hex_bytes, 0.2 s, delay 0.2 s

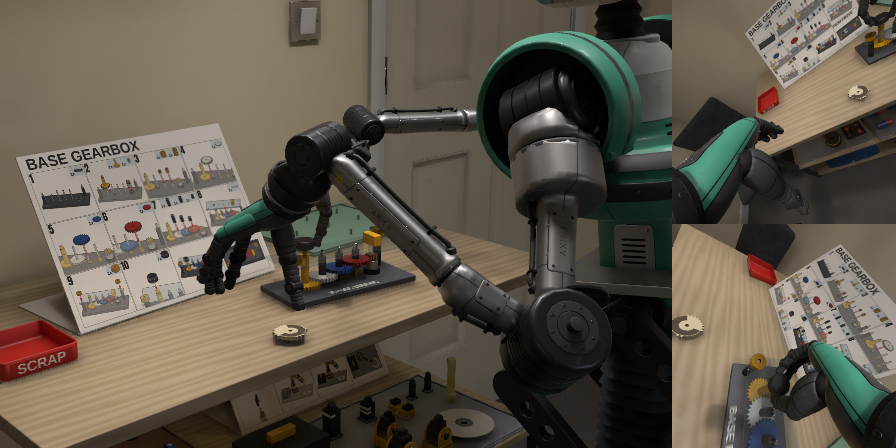R -56 478 1551, 0 100 0, -99 0 -11, 25, tips 15 26 124, 25 66 125, 7 66 125, -10 43 56, -22 41 51. L -95 406 1099, 0 100 0, 80 0 -59, 96, tips 15 12 123, 21 -106 124, 4 -106 125, -13 -107 122, -28 -104 102. Base. Camera 580, 0 28 96, 100 0 0

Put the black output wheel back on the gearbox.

8057F6825800800800E38800800800800800800800800800800800800800800800800800800800800800000800800800800800800800800800800800800800800800800800800
